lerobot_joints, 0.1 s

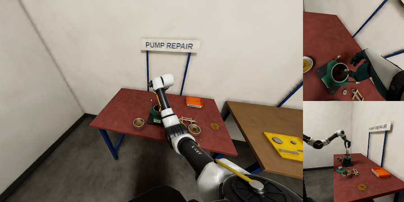R joints 49 11 73 3 -85 7, 646 -339 260, -1 -1 -100, 98 -21 0, 20, tips 15 29 124, 24 65 125, 6 65 125, -10 40 66, -21 39 60. Torso joints 438. Base. Camera 73 -37 733, 73 -30 -62, -38 -92 0
{"j1.pos": 48.9, "j2.pos": 10.9, "j3.pos": 72.7, "j4.pos": 3.1, "j5.pos": -85.2, "j6.pos": 6.6, "grip.pos": 21, "thumb_x.pos": 15.1, "thumb_y.pos": 29.4, "thumb_z.pos": 124.1, "index_x.pos": 23.9, "index_y.pos": 65.0, "index_z.pos": 125.4, "middle_x.pos": 6.1, "middle_y.pos": 64.7, "middle_z.pos": 125.4, "ring_x.pos": -10.0, "ring_y.pos": 40.2, "ring_z.pos": 66.0, "little_x.pos": -21.3, "little_y.pos": 39.2, "little_z.pos": 59.7, "t1.pos": 437.7, "forward.pos": 0.0, "left.pos": 0.0, "turn_left.pos": 0.0}

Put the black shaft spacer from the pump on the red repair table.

{"j1.pos": 47.9, "j2.pos": 10.9, "j3.pos": 72.1, "j4.pos": 3.2, "j5.pos": -83.6, "j6.pos": 6.7, "grip.pos": 22, "thumb_x.pos": 15.1, "thumb_y.pos": 28.4, "thumb_z.pos": 124.3, "index_x.pos": 23.9, "index_y.pos": 65.3, "index_z.pos": 125.5, "middle_x.pos": 6.1, "middle_y.pos": 65.2, "middle_z.pos": 125.5, "ring_x.pos": -10.0, "ring_y.pos": 40.2, "ring_z.pos": 65.3, "little_x.pos": -21.1, "little_y.pos": 39.2, "little_z.pos": 59.9, "t1.pos": 437.6, "forward.pos": 0.1, "left.pos": 0.0, "turn_left.pos": 0.0}
